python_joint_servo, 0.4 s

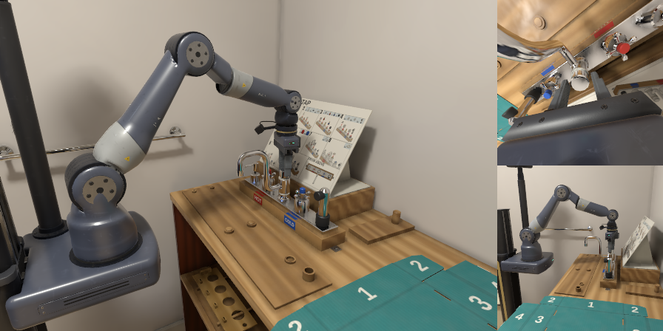R joints -4 47 61 0 71 21, 615 42 155, 0 0 -100, 29 96 0, 43. Torso joints 550. Base. Camera 51 -730 510, 46 82 -34, 87 -49 -1
arm.servo_j([-0.076, 0.825, 1.069, -0.001, 1.248, 0.368])
arm.gripper.move(0.043)
torso.move(0.550)
base.move(0.000, 0.000, 0.000)

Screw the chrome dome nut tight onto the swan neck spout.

arm.servo_j([-0.076, 0.825, 1.068, 0.000, 1.250, -0.584])
